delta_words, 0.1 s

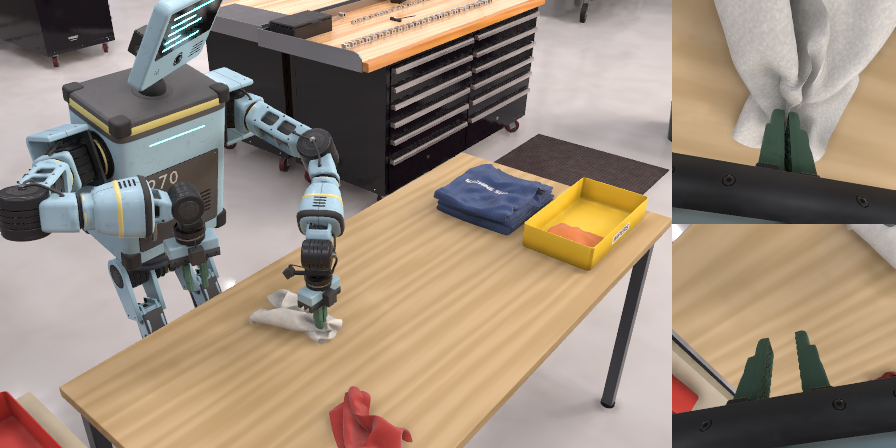R -332 898 1269, -1 100 1, 89 0 46, 24. L -64 1112 1389, 1 100 0, 65 -1 76, 3. Base. Camera 1138, -1 51 86, 100 2 0

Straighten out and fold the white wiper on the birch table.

R right 0 L right 0 open 33 B500500500
